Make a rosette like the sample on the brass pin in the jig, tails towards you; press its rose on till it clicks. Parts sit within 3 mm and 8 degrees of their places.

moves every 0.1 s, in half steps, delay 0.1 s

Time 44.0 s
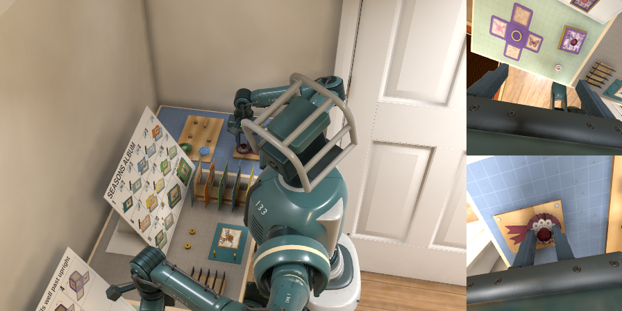C543 R502859640500600500402500521032e573785623 L447799424501600500504500600110e509741380

R500496500
R500484500
R500468500500500500525
R500450500
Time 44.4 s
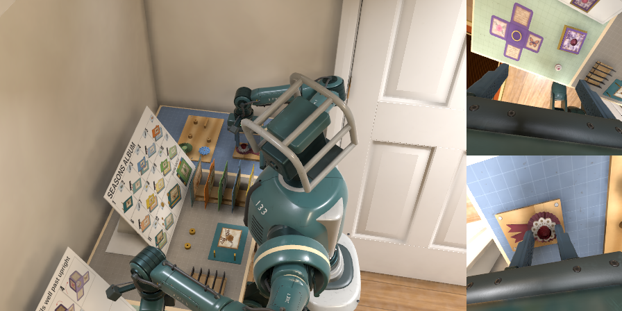C543 R502857640500600500402500522034e573785623 L447798424501600500504500600110e509741380

R500438500e506498495
R500430500e505500497
R500428500e503500498
R500442500e500498500
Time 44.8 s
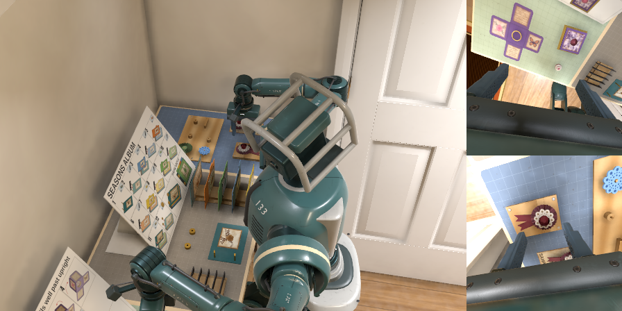C543 R502842640499600500402499522059e575784622 L447798424501600500504500600110e509741380

R500460500e498498501
R500480500
R500494500
hold
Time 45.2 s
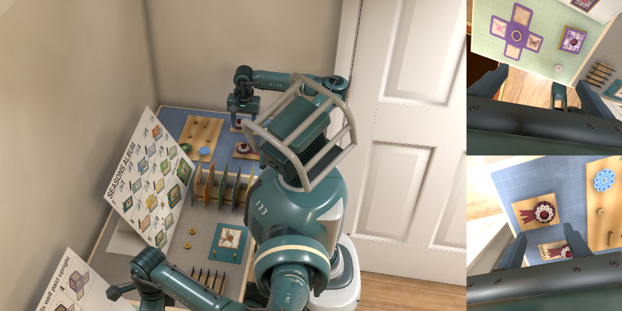C543 R502835640499600500402499522059e575783622 L447799424501600500504500600110e509741380

hold
hold
hold
hold
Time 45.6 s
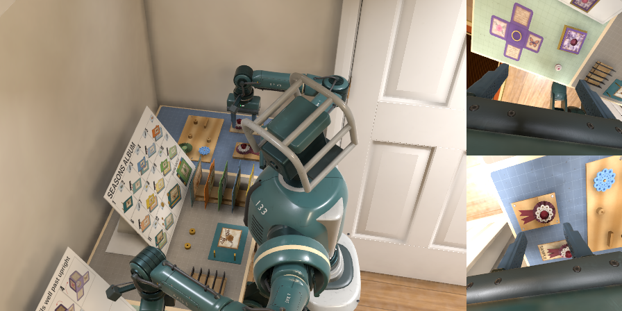C543 R502835640499600500402500522059e575783622 L447799424501600500504500600110e509741380

hold
hold
hold
